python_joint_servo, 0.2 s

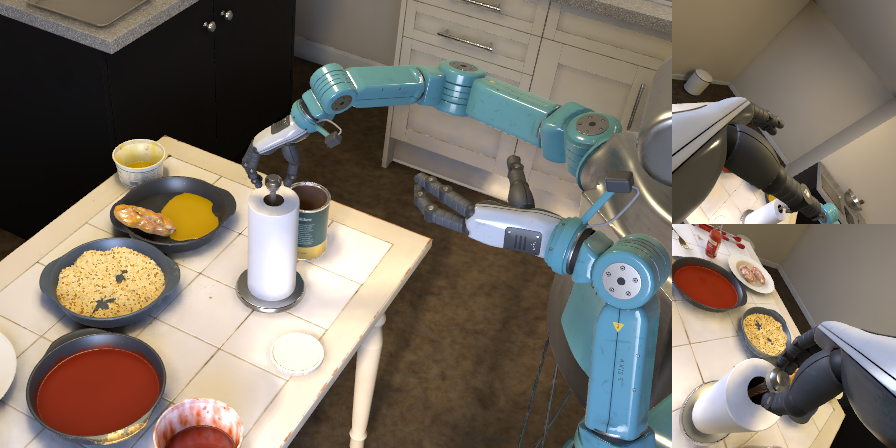R joints 79 68 -60 87 63 -72 32, 573 -473 1036, -1 0 -100, 97 -26 -1, 39, tips 15 20 125, 21 74 125, 4 74 125. L joints 83 23 -15 112 70 -78 110, 469 63 1426, 0 -100 0, -99 0 12, 96, tips 15 12 123, 21 -106 124, 4 -106 125. Torso joints 305. Camera 900 816 2040, -26 -72 -64, -96 28 6
right.servo_j([1.386, 1.180, -1.051, 1.512, 1.099, -1.249, 0.565])
right.gripper.move(0.039)
right.move_thumb(0.015, 0.020, 0.125)
right.move_index(0.021, 0.074, 0.125)
right.move_middle(0.004, 0.074, 0.125)
left.servo_j([1.449, 0.400, -0.255, 1.960, 1.216, -1.368, 1.918])
left.gripper.move(0.096)
left.move_thumb(0.015, 0.012, 0.123)
left.move_index(0.021, -0.106, 0.124)
left.move_middle(0.004, -0.106, 0.125)
torso.move(0.305)

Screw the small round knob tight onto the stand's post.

right.servo_j([1.382, 1.184, -1.017, 1.355, 1.432, -1.156, -0.058])
left.servo_j([1.452, 0.400, -0.255, 1.959, 1.215, -1.369, 1.918])
